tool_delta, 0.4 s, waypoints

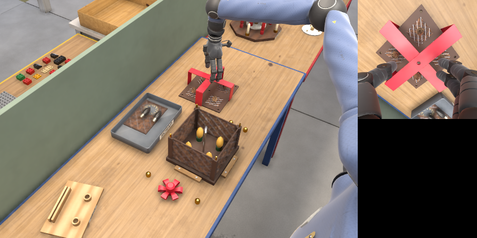R 179 1035 1325, 0 100 0, 24 0 -97, 90, tips 0 -57 177, 15 55 178, -15 55 178. Base. Camera 1161, 2 72 70, 100 -2 0

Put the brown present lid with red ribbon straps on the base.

R500500500500500500563t500462497i500539497m500541496
